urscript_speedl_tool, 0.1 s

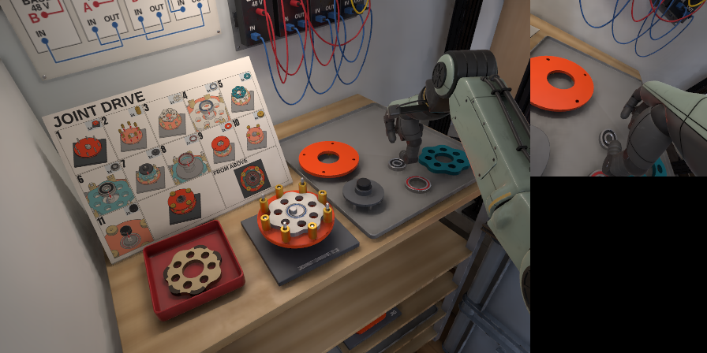R 254 455 630, -1 100 3, -7 -3 100, 28, tips 22 23 129, 22 89 130, 8 53 89, -13 49 80. Base. Camera 504, -7 62 78, 99 11 0

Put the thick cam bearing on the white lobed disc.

speedl(in_tool([0.000, 0.000, 0.000, 0.00, 0.00, 0.00]), a=5)
rq_move(191)
set_thumb([0.000, 0.000, 0.000])
set_index([0.000, 0.000, 0.000])
set_middle([0.000, 0.000, 0.000])
set_ring([0.000, 0.000, 0.000])
set_base([0.000, 0.000, 0.00])
